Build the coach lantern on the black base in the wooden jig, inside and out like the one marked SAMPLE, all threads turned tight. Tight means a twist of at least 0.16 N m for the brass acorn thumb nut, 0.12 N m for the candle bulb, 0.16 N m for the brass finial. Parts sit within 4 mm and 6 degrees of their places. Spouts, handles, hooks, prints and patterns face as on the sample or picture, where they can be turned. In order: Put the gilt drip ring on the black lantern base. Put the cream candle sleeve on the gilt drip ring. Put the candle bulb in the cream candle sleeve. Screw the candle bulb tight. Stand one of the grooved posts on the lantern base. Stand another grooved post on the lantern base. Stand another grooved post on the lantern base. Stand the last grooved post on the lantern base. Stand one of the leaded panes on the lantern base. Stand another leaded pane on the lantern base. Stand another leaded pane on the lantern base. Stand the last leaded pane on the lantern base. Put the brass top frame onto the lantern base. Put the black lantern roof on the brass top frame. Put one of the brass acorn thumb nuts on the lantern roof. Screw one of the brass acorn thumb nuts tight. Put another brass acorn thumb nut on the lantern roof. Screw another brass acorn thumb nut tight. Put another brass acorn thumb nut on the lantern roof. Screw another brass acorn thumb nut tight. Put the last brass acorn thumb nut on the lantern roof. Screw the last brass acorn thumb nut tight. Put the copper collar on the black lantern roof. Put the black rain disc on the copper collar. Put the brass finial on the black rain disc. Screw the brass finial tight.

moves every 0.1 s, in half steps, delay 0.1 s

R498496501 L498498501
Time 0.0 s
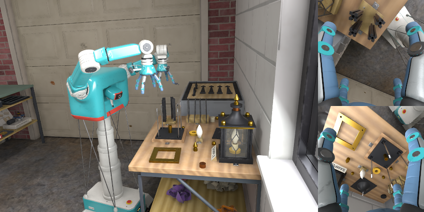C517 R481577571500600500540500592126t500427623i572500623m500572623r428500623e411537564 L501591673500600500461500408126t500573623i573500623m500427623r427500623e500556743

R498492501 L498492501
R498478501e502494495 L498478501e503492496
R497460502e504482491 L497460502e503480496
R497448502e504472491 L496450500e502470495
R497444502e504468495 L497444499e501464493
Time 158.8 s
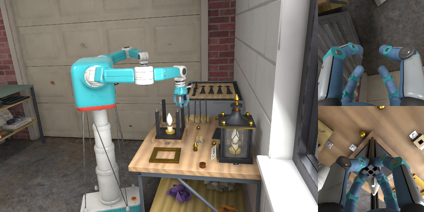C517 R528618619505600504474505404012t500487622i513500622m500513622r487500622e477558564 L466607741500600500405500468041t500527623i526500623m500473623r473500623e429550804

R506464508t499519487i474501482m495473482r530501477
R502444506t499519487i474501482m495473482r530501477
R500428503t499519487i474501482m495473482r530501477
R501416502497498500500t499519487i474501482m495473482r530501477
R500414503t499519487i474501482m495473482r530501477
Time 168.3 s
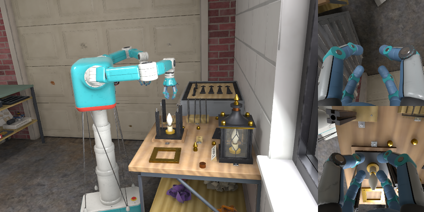C517 R511610642500600500559500420032t500477623i522500623m500523623r478500623e482555576 L466607741500600500405500468041t500527623i526500623m500473623r473500623e429550803

R474504542500462500500
R474504542500462500500
R474504542500464500500e509500531
R471506542500464500500e508496534
R473504541502464499500e507500532
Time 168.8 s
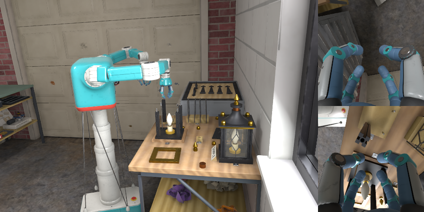C517 R505612654500600500583500444032t500477623i522500623m500523623r478500623e485556584 L466607741500600500405500468041t500527623i526500623m500473623r473500623e429550804

R477504535500470500500e506508528
R482502526500480500500
R489500516500490500500
hold
hold
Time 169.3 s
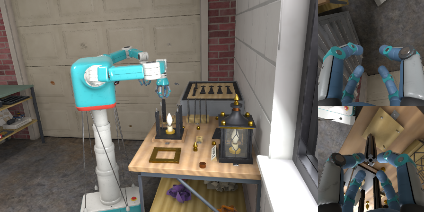C517 R501613661500600500593500462032t500477623i522500623m500523623r478500623e486557591 L466607741500600500405500468041t500527623i526500623m500473623r473500623e429549803

R499510496
R499522496502498499500
R498532497
R499532498
R497526500
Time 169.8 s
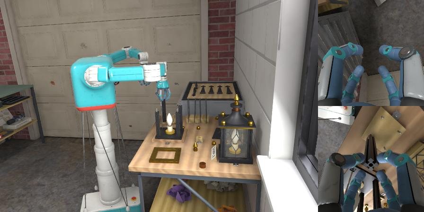C517 R501619660500600500593500463032t500477623i522500623m500523623r478500623e486559590 L466607741500600500405500468041t500527623i526500623m500473623r473500623e429549803

R497516500500498500500
R497508500
R500500500500500500500
hold
hold
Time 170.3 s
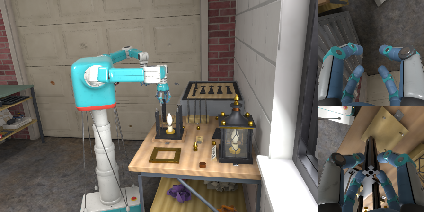C517 R501622660500600500593500464032t500477623i522500623m500523623r478500623e486562590 L466607741500600500405500468041t500527623i526500623m500473623r473500623e429549803

Rt500504500i496500500m500496500r503500500
Rm500495500r504500500
R497498500t500504500i495500500m500495500
Rt500504500i495500500m500495500r504500500
Rt500504500i495500500m500495500r504500500
Rt500504500i495500500m500495500r504500500
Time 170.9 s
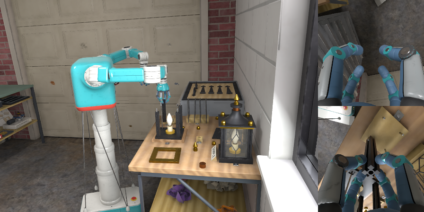C517 R501622661500600500593500464022t500482623i518500623m500518623r481500623e486562590 L466607741500600500405500468041t500527623i526500623m500473623r473500623e429549803

Rt500504500i495500500m500495500r504500500
Rt500499500i500500499m500499500r504500500
Rt500499500i500500499r502500500
Rt500512494i483500491m500483491r515500492
Rt500522487i469500480m500470479r528500480
Ri469500479m500470478r528500480
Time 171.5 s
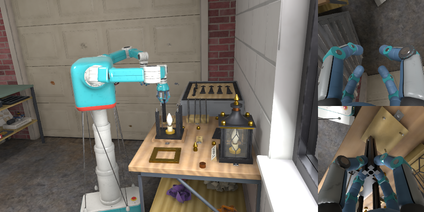C517 R501622660500600500593500464016t500485623i515500623m500514623r486500623e486562590 L466607741500600500405500468041t500527623i526500623m500473623r473500623e429549803

Ri471500480
Rm500471479
Rr526500481
R504496495
R508494494
R512494493t500520487i470500478m500470478r528500480
R517494489t500523484i467500474m500467473r531500476
R522494489t500525482i464500470m500465470r533500472
